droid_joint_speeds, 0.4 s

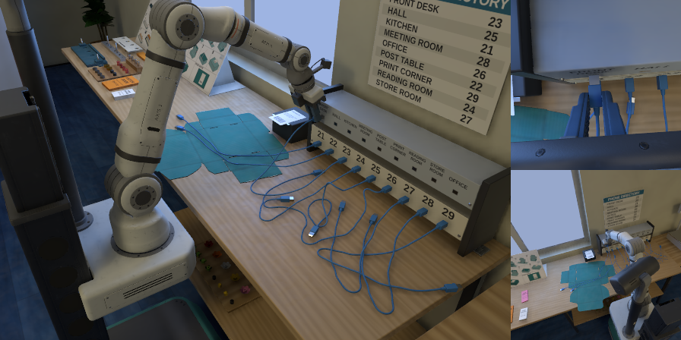R joints -3 18 100 -2 37 5, 654 31 167, 41 0 -91, 0 -100 0, 14. Torso joints 353. Base. Camera -147 -878 745, 45 71 -55, 84 -54 0

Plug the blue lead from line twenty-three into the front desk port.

[0.00, 0.10, -0.10, 0.00, -0.06, 0.00, 1.00, 0.000, 0.000, 0.000, 0.000]
